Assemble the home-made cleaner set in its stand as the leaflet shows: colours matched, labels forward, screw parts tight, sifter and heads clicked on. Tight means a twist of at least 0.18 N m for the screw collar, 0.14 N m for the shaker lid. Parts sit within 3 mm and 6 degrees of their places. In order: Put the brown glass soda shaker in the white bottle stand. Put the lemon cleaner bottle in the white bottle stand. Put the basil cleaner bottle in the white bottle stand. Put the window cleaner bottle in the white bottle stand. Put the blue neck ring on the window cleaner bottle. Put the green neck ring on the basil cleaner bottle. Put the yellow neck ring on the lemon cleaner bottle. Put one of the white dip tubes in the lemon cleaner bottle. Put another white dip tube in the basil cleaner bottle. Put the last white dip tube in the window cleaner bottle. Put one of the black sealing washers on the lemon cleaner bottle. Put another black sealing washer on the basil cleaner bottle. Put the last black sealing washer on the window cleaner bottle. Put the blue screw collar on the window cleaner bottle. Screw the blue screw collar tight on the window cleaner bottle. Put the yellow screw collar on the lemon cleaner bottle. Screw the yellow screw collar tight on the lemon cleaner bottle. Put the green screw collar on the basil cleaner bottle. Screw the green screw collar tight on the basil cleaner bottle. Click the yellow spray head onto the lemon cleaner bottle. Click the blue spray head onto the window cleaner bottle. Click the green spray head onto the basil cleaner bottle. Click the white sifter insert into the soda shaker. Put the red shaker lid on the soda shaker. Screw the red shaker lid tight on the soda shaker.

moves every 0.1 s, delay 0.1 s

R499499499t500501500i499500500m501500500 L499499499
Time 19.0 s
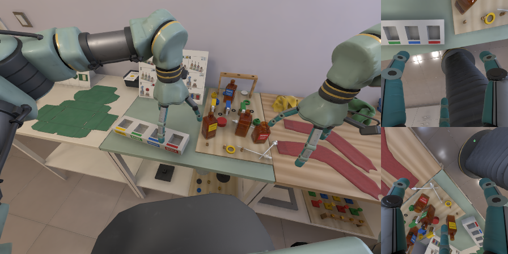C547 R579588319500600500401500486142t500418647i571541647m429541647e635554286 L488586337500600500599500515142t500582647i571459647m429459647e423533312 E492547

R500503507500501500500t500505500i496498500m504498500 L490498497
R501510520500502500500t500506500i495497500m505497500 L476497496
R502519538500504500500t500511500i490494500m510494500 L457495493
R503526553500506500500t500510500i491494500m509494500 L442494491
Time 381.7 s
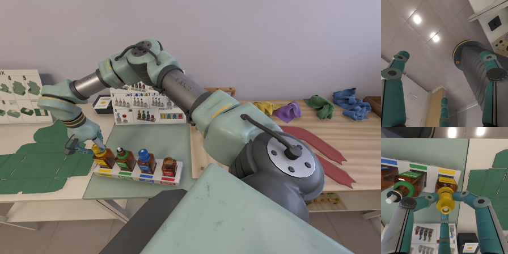C547 R409627336500600502412499547030t500478646i522512646m481511646e476547348 L382579188500600500513500599142t500582647i571459647m429459647e402545126 E448547

R502499500500546500500t500507497i490494496m510494495
R502499500500564501500i490495496e498511500
R502499500500573501500
R502499500500575501500t500508497i489495496
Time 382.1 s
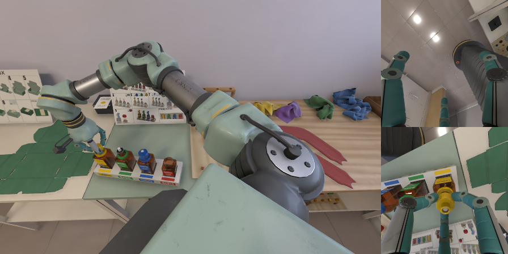C547 R410627336500600502451499587030t500478646i521512646m481511646e477549349 L382580188500600500513500599142t500582647i571459647m429459647e403545126 E448547

R502499500500576500500t500509496i487494495m512493495
R501499501500576500500t500510496i486493494m513493494
R502499501500576500500t500511495i485492493m514492493
R502499500500576500500
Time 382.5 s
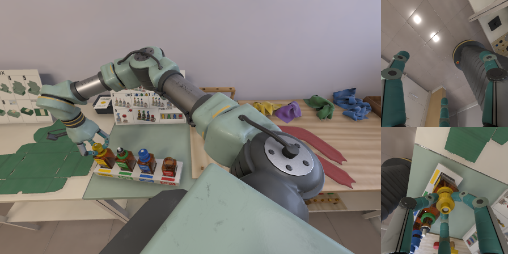C547 R409627336502600501531499595029t500479646i521512646m481511646e476551349 L382579188500600500513500599142t500582647i571459647m429459647e403545126 E448547

R502499500500576500500
R502499500500576500500
R502499500500577500500
R502499500500577500500
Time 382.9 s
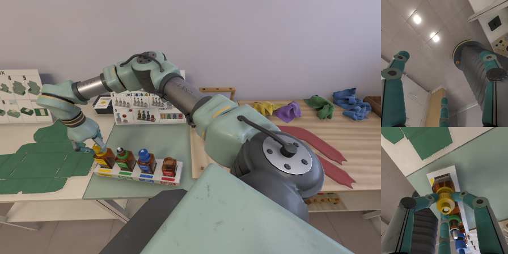C547 R410627336502600499591499541029t500479646i521512646m481511646e477554349 L382579188500600500513500599142t500582647i571459647m429459647e403545126 E448547

R502499500500576500500e502515501
R502499501500576500500
R502500500500576500500
R502499500500576500500
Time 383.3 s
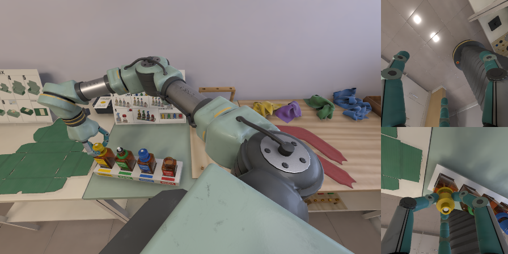C547 R410626336501600498591499460029t500479646i521512646m481511646e479558350 L382579188500600500513500599142t500582647i571459647m429459647e402545126 E448547

R502499500500576500500
R502499500500576500500
R502500500500576499500
R502500500500576500500
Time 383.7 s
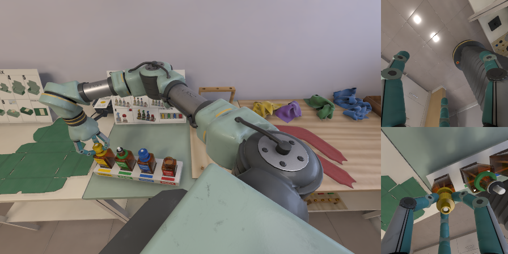C547 R410626336499600498532499405029t500479646i521512646m481511646e480562351 L382579188500600500513500599142t500582647i571459647m429459647e402545126 E448547

R502499500500574500500e499518497
R502499500500565500500
R502499500500554500500
R501499499500545500500t500509496i487495495m511493495
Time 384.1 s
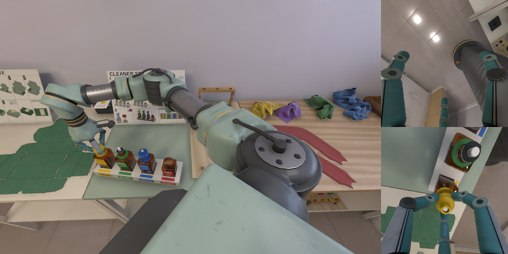C547 R410627336498600499459499409029t500479646i522511646m482511646e480567350 L382579188500600500513500599142t500582647i571459647m429459647e402545126 E448547

R501499499500540500500t500507497i489497496m508494496
R502499499500538500500i488496496m509493496
R502499500500538500500t500509496i486496495m510492495
R502499500500538500500t500510496i483496494m511490494
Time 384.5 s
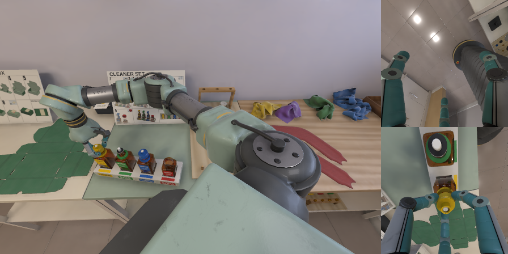C547 R410627336498600500425499434030t500479646i523510646m483513646e480570350 L382580188501600500513500599142t500582647i571459647m429459647e403546126 E448547

R502499500500537500500i481496493m511488494
R502499499500531500500i481498493
R502499500500523500500t500510496i481500494m511485493
R502499500500517500500i482502494m511483492
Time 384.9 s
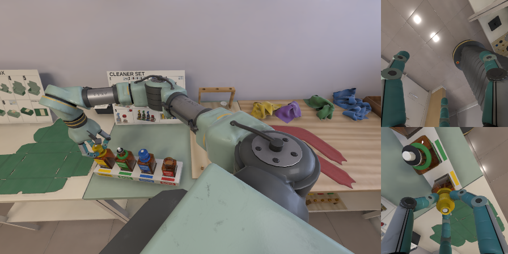C547 R410627336498600501407499465029t500479646i522508646m483515646e480572349 L382580188500600500513500599142t500582647i571459647m429459647e403546126 E448547

R502499500500514500500
R502499500500514500500i481503493m509482492
R502499500500514500500
R502499500500498500500i481504494m508480493
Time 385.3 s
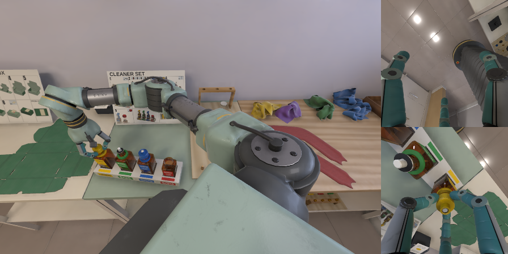C547 R410627336499600501402499478029t500479646i522508646m483515646e480573349 L382580188500600500513500599142t500582647i571459647m429459647e403546126 E448547

hold
hold
hold
hold
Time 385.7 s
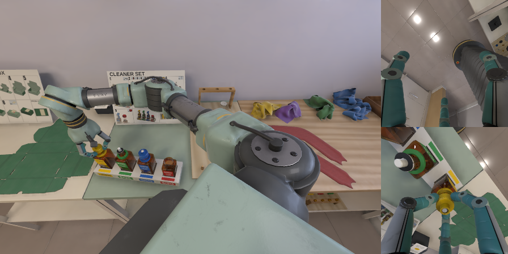C547 R410627336499600501404499472029t500479646i520511646m482514646e480572349 L382580188500600500513500599142t500582647i571459647m429459647e403546126 E448547

Rt500507497i491498497m508490495
Rt500502499i498500499m502497499
Rt500499500i501500500m499500500
Rt500498500i502501500m497500500
Rt500496500i502502500m496501500
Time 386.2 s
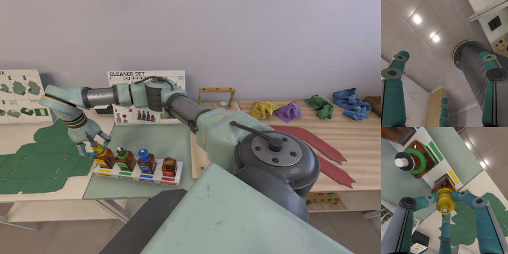C547 R410627336499600501404499473032t500478646i522511646m481516647e480572349 L382580188500600500513500599142t500582647i571459647m429459647e402546126 E448547

Rt500494500i504503500m495502500
R501498500t500494500i504504500m494501500
Rt500495500m495500500
Rm497499500
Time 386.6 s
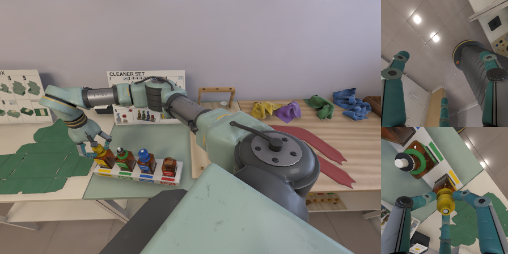C547 R410627336499600501404499473043t500471646i526514646m475517647e480572349 L382580188500600500513500599142t500582647i571459647m429459647e402546126 E448547

hold
R502494500t500499501
R503480500
R510467502500498500500
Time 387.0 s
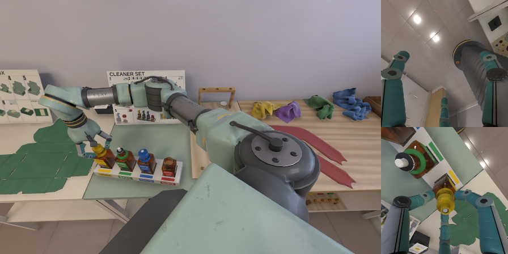C547 R410626336499600501404499473046t500469647i527515646m473516647e480571349 L382580188500600500513500599142t500582647i571459647m429459647e403546126 E448547

R527462508500495500500
R547467514500491500500
R565482519500488500500
R576494522500486500500
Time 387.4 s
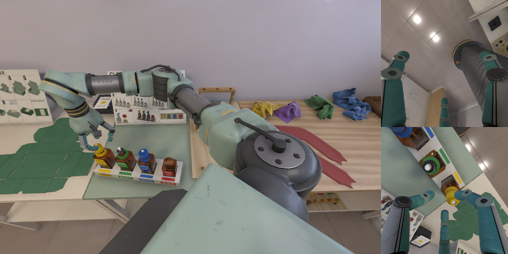C547 R421616340498600501406499466046t500469647i527515646m473516647e490565357 L382580189501600500513500599142t500582647i571459647m429459647e403546126 E448547

R581503523499485499500
R582507523499485499500m499500500
R582508522499485499500
R582508522500485499500
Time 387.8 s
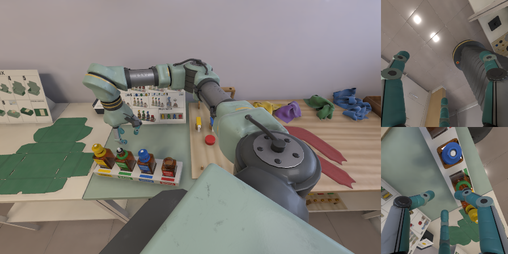C547 R446617347498600501413499451047t500469647i527515646m473516647e514566365 L382579188500600500513500599142t500582647i571459647m429459647e402546126 E448547

R582509522500485499500
R582509523500485499500
R582511523500485499500
R582511523500485499500t500499500i501500501
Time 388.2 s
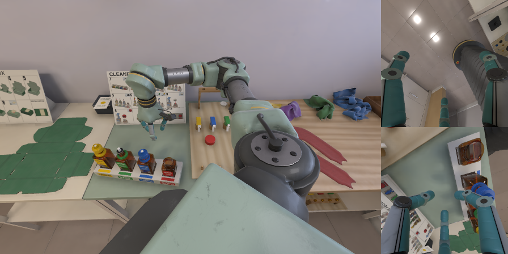C547 R471621355499600501422499437047t500469647i527515646m473516647e541565367 L382580188500600500513500599142t500582647i571459647m429459647e402546126 E448547

R581513523500485500500
R581513522500485500500i501500500
R580515522500485499500
R580515522500485499500
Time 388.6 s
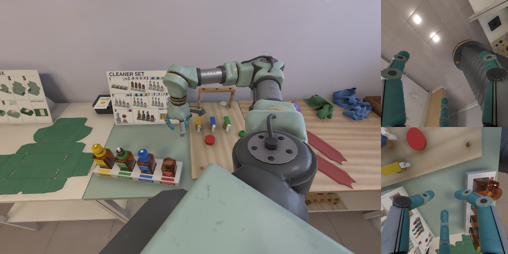C547 R497625362499600500434499425048t500468647i528516647m473516647e568561361 L382579188500600500513500599142t500582647i571459647m429459647e402546126 E448547

R580517522500485499500
R580518522500485500500
R580519522500486500500
R579519523500486500500
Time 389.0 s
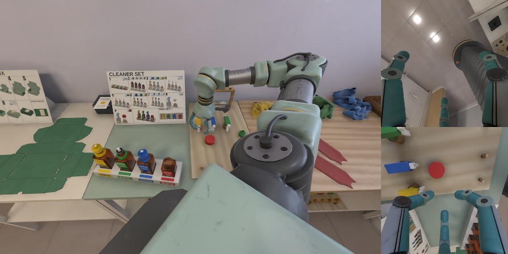C547 R521631370499600500447499415048t500468647i528516646m473516647e587554350 L381579189500600500513500599142t500582647i571459647m429459647e401545126 E448547

R579520522500486499500e535481469
R579521522500485499500
R578521522501485500500
R576520521501486500500
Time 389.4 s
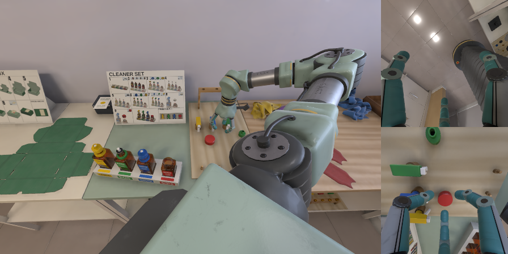C547 R546638377500600499461499408048t500468647i528516646m473516647e597548340 L381579189500600500513500599142t500582647i571459647m429459647e401545126 E448547

R570518519501487500500
R562516516500489499500
R550516513500491499500
R538515510500493499500
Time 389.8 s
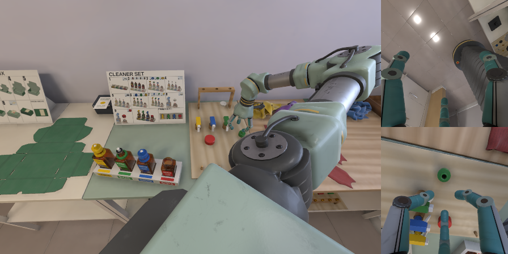C547 R566644383500600499473499404048t500468647i528516646m473516647e600545337 L381579189500600500513500599142t500582647i571459647m429459647e401545126 E448547

R524515506
R512513503501497500500e499506502
Re500506501
hold
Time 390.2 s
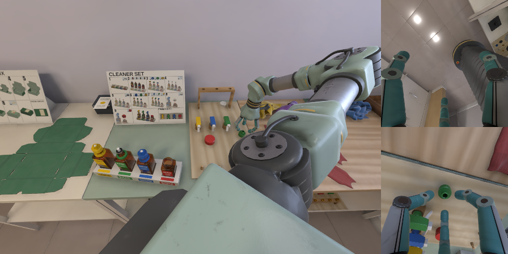C547 R573649385500600499478499403048t500468647i528516646m473516647e600547337 L381579189500600500513500599142t500582647i571459647m429459647e401545126 E448547

R500500499
hold
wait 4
R499499498
hold
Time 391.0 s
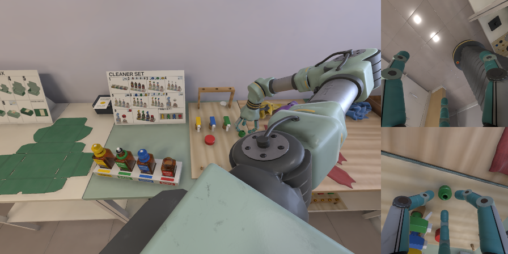C547 R572650385500600500478500402048t500468647i528516646m473516647e600547337 L381579189500600500513500599142t500582647i571459647m429459647e401545126 E448547

hold
hold
R500509499
R500519498
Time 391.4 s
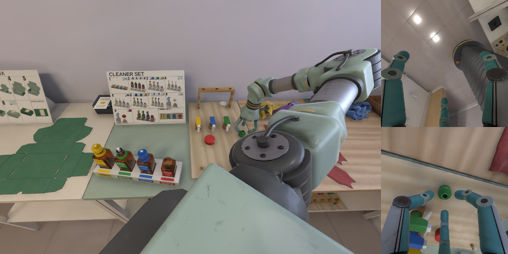C547 R572650385500600500478500402048t500468647i528516646m473516647e600547337 L381579189500600500513500599142t500582647i571459647m429459647e401545126 E448547

R500527498
R500527499
R500519499
hold
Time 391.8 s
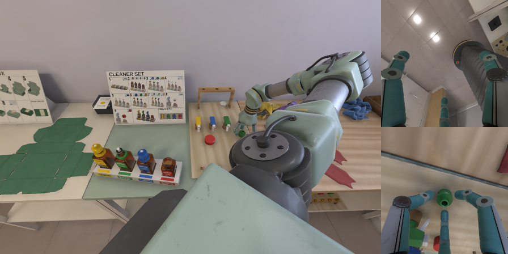C547 R572658385500600500478500402048t500468647i528516646m473516647e597550341 L381579189500600500513500599142t500582647i571459647m429459647e401545126 E448547

hold
hold
hold
Rt500506500i496498500m505497500
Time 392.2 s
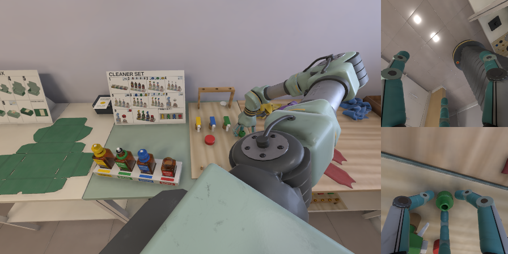C547 R572659385500600500478500403048t500468647i528516646m473516647e597551341 L381579189500600500513500599142t500582647i571459647m429459647e401545126 E448547

hold
Rt500506500i496498500
Rt500506500i496498500m505497500
R501499499t500506500i496498500m505497500
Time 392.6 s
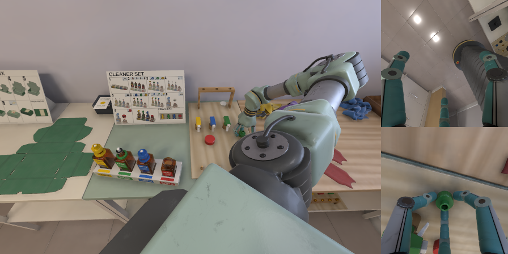C547 R572659384500600500478500402036t500475647i524513646m478513647e597551341 L381579189500600500513500599142t500582647i571459647m429459647e401545126 E448547

Rt500506500i496498500
Rt500501500i499500500
Rt500505498i494497498m506496497
Rt500510495i489493495m512493494
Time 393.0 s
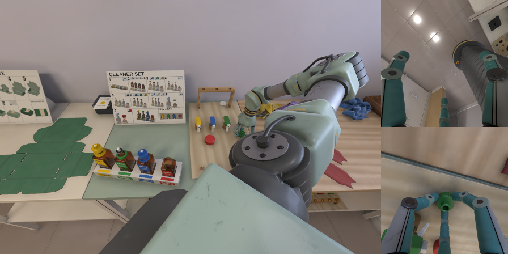C547 R572659385500600500478500402031t500478647i522513647m480512647e597551341 L381579189500600500513500599142t500582647i571459647m429459647e401545126 E448547

Rt500513494i484490493m516491492
hold
Ri485491493
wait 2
R499483499500499500500
R495467497500496500500
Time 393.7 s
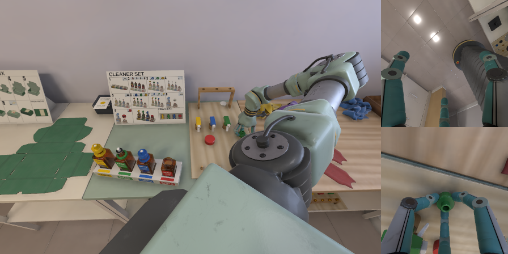C547 R572659384500600500478500402029t500479646i521512646m481511646e597551341 L381579189500600500513500599142t500582647i571459647m429459647e401545126 E448547

R484452493500485500500
R469448487500471500500
R451454481500455500500e503489495
R437462477500443500500e496497504
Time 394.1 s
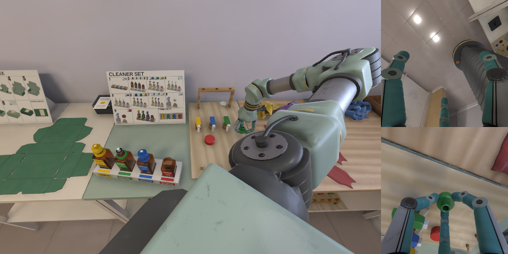C547 R566646382500600500496500400029t500480646i521512646m481511646e600545337 L381579189500600500513500599142t500582647i571459647m429459647e401545126 E448547

R429468474500436500500
R426471473500432500500
R426472472500431500500
R425473472499431500500
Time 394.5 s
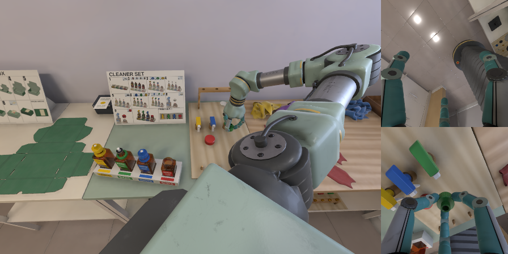C547 R544636374500600500561500421029t500480646i521512646m481511646e596546341 L381579189500600500513500599142t500582647i571459647m429459647e401545126 E448547

R425473472499431500500
R425474472499431500500
R426476472500431500500
R426477472500431501500
